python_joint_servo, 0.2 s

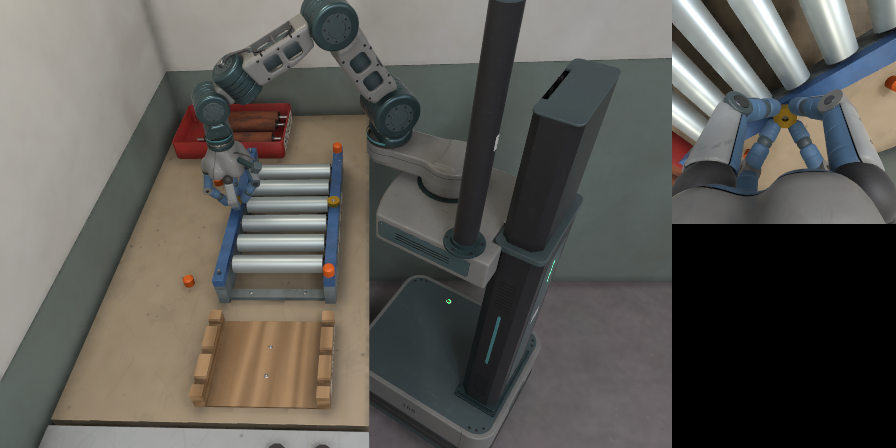R joints -6 -49 22 100 0 58 9, 447 340 104, 0 -1 -100, 69 72 -1, 21, tips 0 -19 157, 21 0 157, 0 22 157, -20 0 157. Torso joints 587. Base. Camera -333 914 933, 45 -54 -71, -80 -60 -5
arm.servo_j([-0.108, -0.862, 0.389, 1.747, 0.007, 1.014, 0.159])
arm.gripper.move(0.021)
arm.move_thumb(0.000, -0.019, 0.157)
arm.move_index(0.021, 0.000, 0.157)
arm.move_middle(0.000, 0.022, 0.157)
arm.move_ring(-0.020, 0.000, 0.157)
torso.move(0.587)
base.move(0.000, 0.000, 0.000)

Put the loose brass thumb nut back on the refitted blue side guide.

arm.servo_j([-0.158, -0.793, 0.377, 1.765, 0.002, 1.000, 0.640])
arm.gripper.move(0.007)
arm.move_thumb(0.001, 0.002, 0.146)
arm.move_index(-0.011, 0.001, 0.137)
arm.move_middle(0.003, -0.010, 0.137)
arm.move_ring(0.010, 0.001, 0.139)
